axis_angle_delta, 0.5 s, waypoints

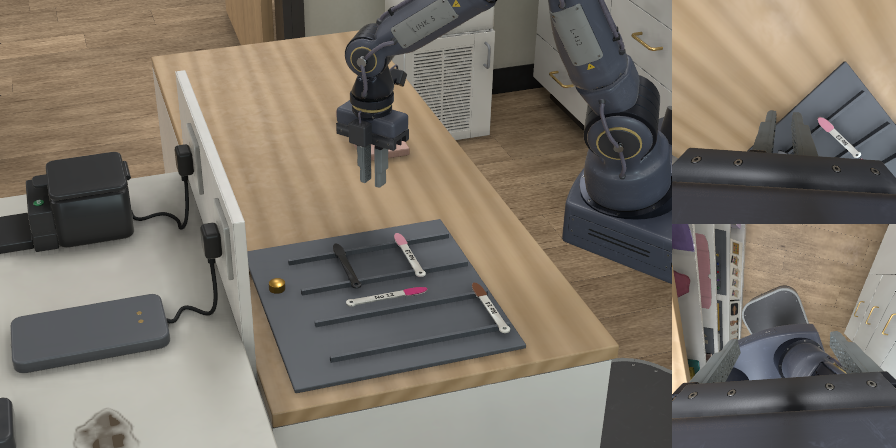R 251 -169 281, 0 0 -100, -31 -95 0, 110. L 372 440 94, 0 -1 -100, -99 -10 0, 18. Base. Camera -667 1672 1000, 57 -63 -53, -75 -66 -2

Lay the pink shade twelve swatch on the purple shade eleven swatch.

right position: 0.0 0.0 0.0; rotation: -0.88 -0.47 0.03 0.1
left position: -13.0 15.7 -2.8; rotation: 0.00 -0.01 -1.00 35.3
base: 0.0 0.0 0.0
